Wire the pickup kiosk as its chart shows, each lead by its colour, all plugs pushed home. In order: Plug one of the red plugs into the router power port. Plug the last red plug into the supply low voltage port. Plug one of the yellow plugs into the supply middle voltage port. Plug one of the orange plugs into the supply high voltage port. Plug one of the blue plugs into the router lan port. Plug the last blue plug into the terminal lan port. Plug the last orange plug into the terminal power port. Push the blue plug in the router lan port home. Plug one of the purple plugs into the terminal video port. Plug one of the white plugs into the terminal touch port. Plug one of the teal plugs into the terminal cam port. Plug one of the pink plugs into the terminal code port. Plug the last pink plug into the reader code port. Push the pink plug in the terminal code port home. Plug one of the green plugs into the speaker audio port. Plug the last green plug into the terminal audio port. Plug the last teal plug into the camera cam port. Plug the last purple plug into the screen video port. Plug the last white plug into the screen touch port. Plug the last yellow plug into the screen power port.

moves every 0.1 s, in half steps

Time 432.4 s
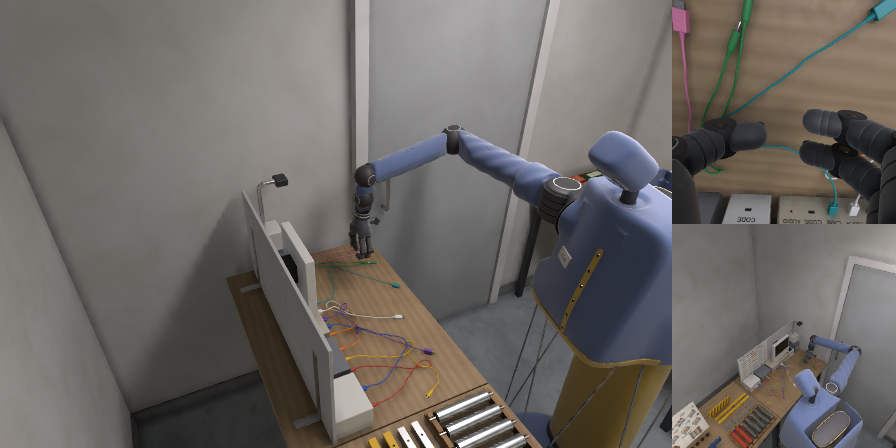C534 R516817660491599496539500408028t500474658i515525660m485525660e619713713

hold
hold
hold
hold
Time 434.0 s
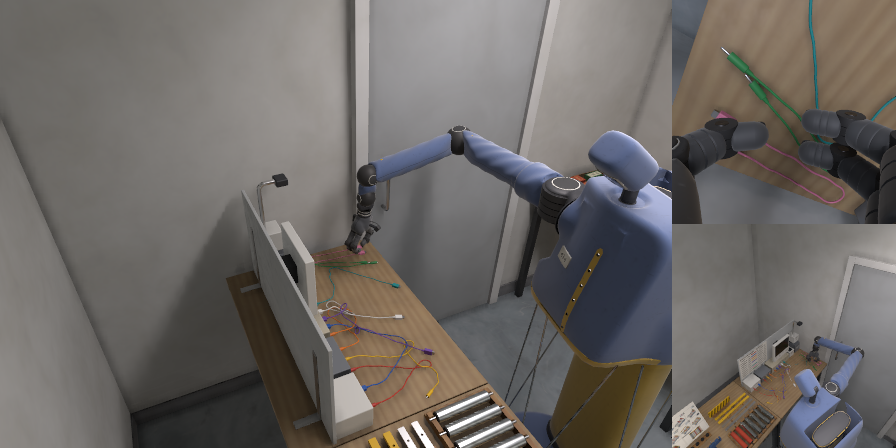C534 R518824678489599503432495427026t500475659i515524660m485524660e626716716

R506504520499566501500
R504504520497568503500
R504504520500568503500
R505506521500566503500
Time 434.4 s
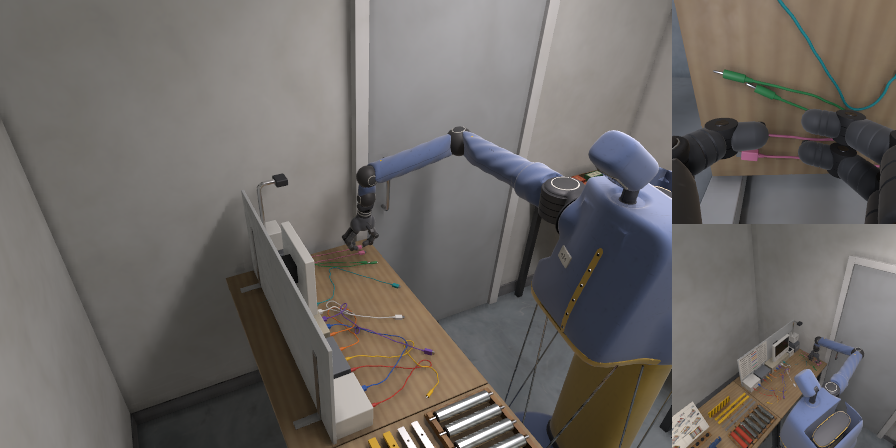C534 R519825683490599508405493469026t500475659i515524660m485524660e626717716

R504504520500566503500
R504504520500566503500e490500496
R504504520500566503500e484498494
R502504521500566503500
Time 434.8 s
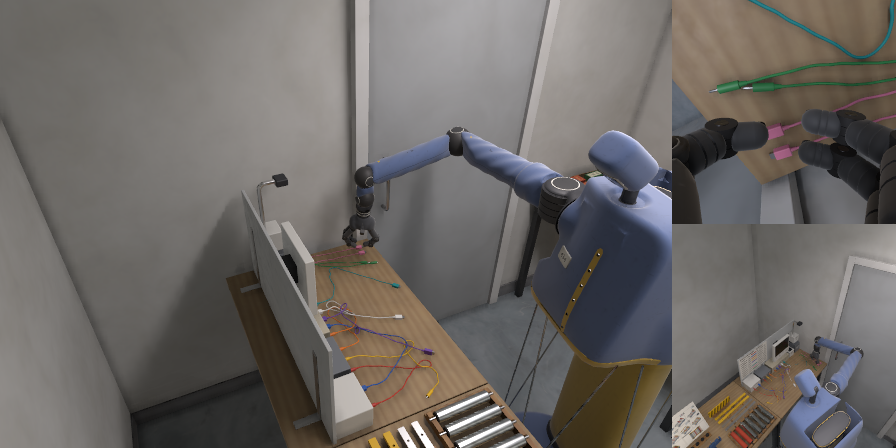C534 R519827688493599512402491518026t500475659i515524660m485524660e624717715

R504506522503568503500
R505508524503568503500
R502506524503566503500
R504506528501564501500
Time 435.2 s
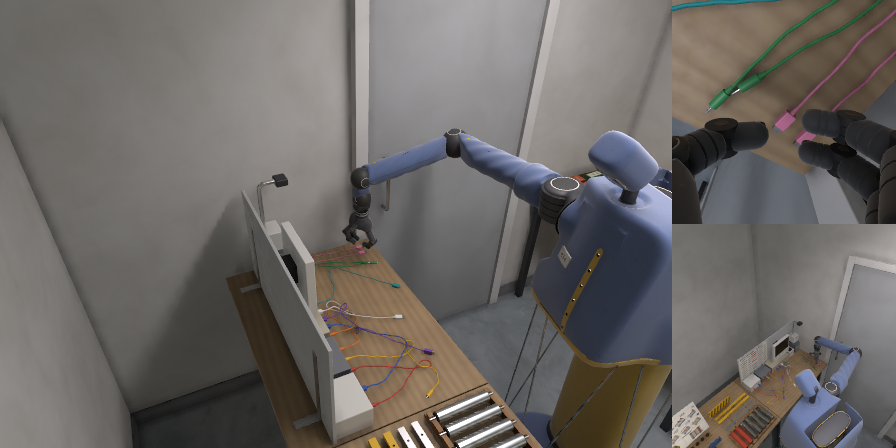C534 R520829693498599515423489562026t500475659i515524660m485524660e622718714

R504506528501560501500
R504506528503554503500
R502504521503540500500
R503502514503524500500
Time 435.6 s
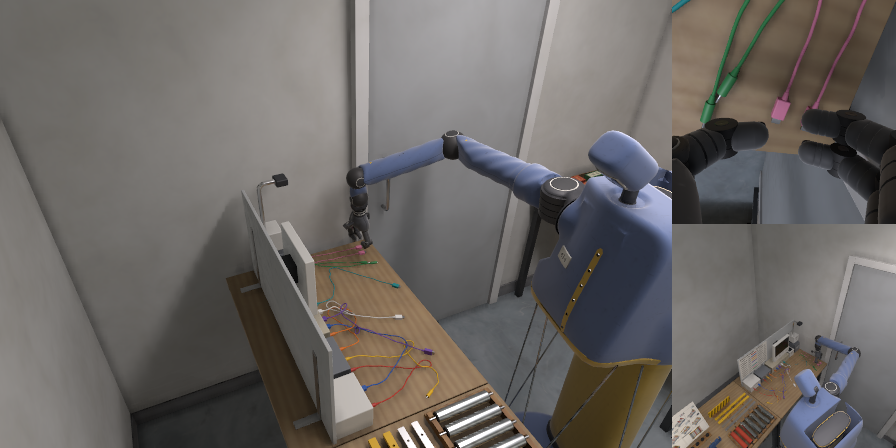C534 R520831699503599516448488584026t500475659i515524660m485524660e619719712

R502500504501510501500
hold
R504494498500500500500
hold
